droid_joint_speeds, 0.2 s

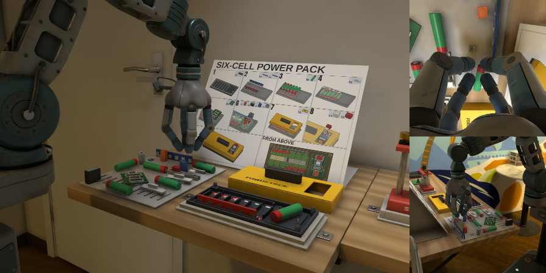R joints 19 9 20 98 0 62 35, 562 -242 867, 0 0 -100, 44 -90 -1, 19, tips 0 -19 158, 18 0 158, 0 19 158, -19 0 158. Torso joints 486. Base. Camera -248 -485 1095, 94 23 -24, 24 -97 2

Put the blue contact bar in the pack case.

[-0.16, -0.09, 0.28, -0.35, 0.00, 0.07, 0.24, 0.87, 0.000, 0.000, 0.000, 0.000, 0.000, 0.000, 0.000, 0.000, 0.000, 0.000, 0.000, 0.000, 0.000, 0.000, 0.000, 0.00]
